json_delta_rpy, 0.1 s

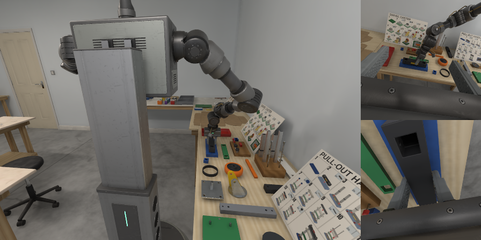R 439 -367 816, 26 0 -97, -1 100 0, 40. L 469 72 1188, 0 -99 -15, -100 0 0, 110. Base. Camera -625 -291 1353, 94 13 -33, 13 -99 -2

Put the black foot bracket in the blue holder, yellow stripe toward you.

{"right": {"position": {"x": 0.1, "y": -0.9, "z": -2.9}, "rotation": {"roll": 0.0, "pitch": 0.6, "yaw": 0.5}, "grip": 0.27}}
